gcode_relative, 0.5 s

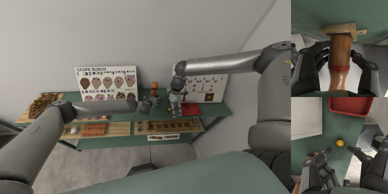R 503 -277 58, 0 0 -100, -100 -7 0, 40, tips 0 -30 145, 23 102 129, 0 28 146, -23 102 129. L 597 -171 59, 71 -44 -56, 51 86 -2, 52, tips 0 36 145, 23 -31 146, 0 -34 146, -23 -31 146. Base. Camera 131 -16 636, 64 -13 -76, -19 -98 0

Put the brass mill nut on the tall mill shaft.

T1 G91 G1 X0.0 Y0.7 Z-34.6 A0.0 B0.2 C0.0 S30.8
T1 M100 (thumb) 0.0 4.8 0.4
T1 M100 (middle) 0.0 -4.4 -0.1
T2 G91 G1 X0.0 Y0.0 Z0.0 A0.0 B0.0 C0.0 S36.4
